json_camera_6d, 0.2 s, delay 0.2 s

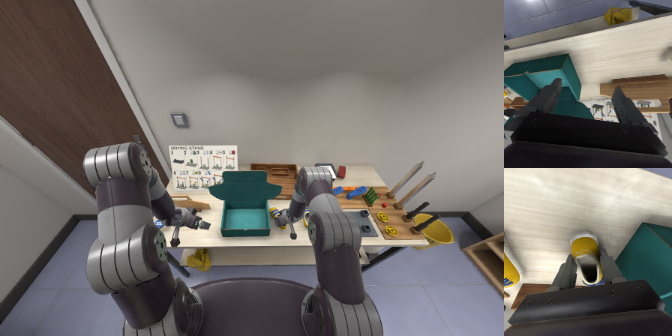R 160 299 934, -13 44 89, -92 27 -27, 44. L -244 244 757, 14 42 90, -93 -25 27, 94. Base. Camera 897, 0 -71 -71
{"right": {"position": [0.160, 0.299, 0.934], "rotation": [0.362, 0.854, -0.373, -0.923, 0.272, -0.274], "gripper": 0.044}, "left": {"position": [-0.244, 0.244, 0.757], "rotation": [-0.340, 0.873, -0.351, -0.929, -0.255, 0.267], "gripper": 0.094}, "base": [0.000, 0.000, 0.000]}

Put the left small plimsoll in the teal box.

{"right": {"position": [0.165, 0.289, 0.919], "rotation": [0.363, 0.854, -0.372, -0.923, 0.273, -0.272], "gripper": 0.030}, "left": {"position": [-0.244, 0.244, 0.757], "rotation": [-0.340, 0.873, -0.351, -0.929, -0.254, 0.267], "gripper": 0.094}, "base": [0.000, 0.000, 0.000]}
